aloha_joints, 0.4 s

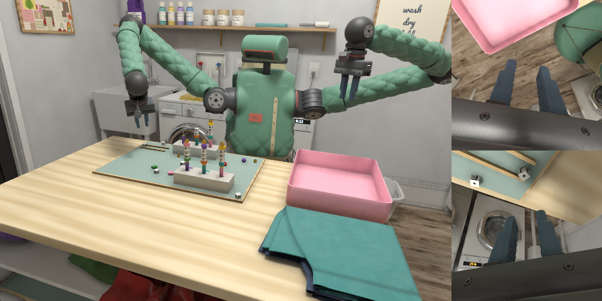R joints 12 129 -18 131 124 -92 -3, 376 -538 974, -46 -12 -88, 42 -90 -10, 25. L joints 133 58 -97 124 -55 102 12, 519 243 1151, 0 0 -100, -83 -56 0, 27. Torso joints 478. Camera 1542 -135 1322, -93 -3 -36, -5 100 3
[2.316, 1.018, -1.686, 2.166, -0.953, 1.775, 0.216, 0.25, 0.211, 2.258, -0.314, 2.294, 2.162, -1.603, -0.057, 0.22, 0.478]

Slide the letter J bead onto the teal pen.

[2.317, 1.018, -1.686, 2.167, -0.953, 1.775, 0.216, 0.25, 0.115, 2.256, -0.361, 2.290, 2.177, -1.493, 0.224, 0.22, 0.478]
